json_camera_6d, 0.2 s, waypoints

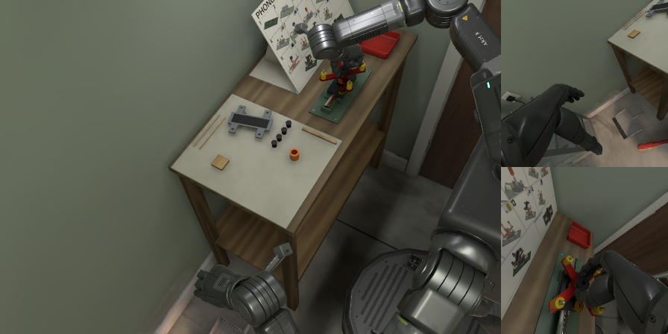R 280 -297 1361, 13 52 85, 74 -62 26, 24, tips 16 27 124, 24 65 126, 6 66 125, -10 40 65, -21 39 59. L -41 267 957, 11 54 84, 82 43 -38, 96, tips 15 12 123, 21 -106 124, 4 -106 125, -13 -107 122, -28 -104 102. Base. Camera 1926, -10 -54 -84
{"right": {"position": [0.280, -0.297, 1.361], "rotation": [-0.660, -0.591, 0.463, 0.739, -0.620, 0.263], "gripper": 0.024, "thumb": [0.016, 0.027, 0.124], "index": [0.024, 0.065, 0.126], "middle": [0.006, 0.066, 0.125], "ring": [-0.010, 0.040, 0.065], "little": [-0.021, 0.039, 0.059]}, "left": {"position": [-0.041, 0.267, 0.957], "rotation": [0.567, -0.723, 0.394, 0.816, 0.432, -0.384], "gripper": 0.096, "thumb": [0.015, 0.012, 0.123], "index": [0.021, -0.106, 0.124], "middle": [0.004, -0.106, 0.125], "ring": [-0.013, -0.107, 0.122], "little": [-0.028, -0.104, 0.102]}, "base": [0.000, 0.000, 0.000]}

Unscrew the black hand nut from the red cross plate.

{"right": {"position": [0.280, -0.297, 1.361], "rotation": [-0.956, -0.176, 0.233, 0.268, -0.844, 0.464], "gripper": 0.008, "thumb": [0.015, 0.040, 0.121], "index": [0.023, 0.058, 0.123], "middle": [0.006, 0.059, 0.123], "ring": [-0.010, 0.040, 0.063], "little": [-0.021, 0.039, 0.057]}, "left": {"position": [-0.040, 0.267, 0.956], "rotation": [0.568, -0.722, 0.396, 0.817, 0.432, -0.383], "gripper": 0.096, "thumb": [0.015, 0.012, 0.123], "index": [0.021, -0.106, 0.124], "middle": [0.004, -0.106, 0.125], "ring": [-0.013, -0.107, 0.122], "little": [-0.028, -0.104, 0.102]}, "base": [0.000, 0.000, 0.000]}
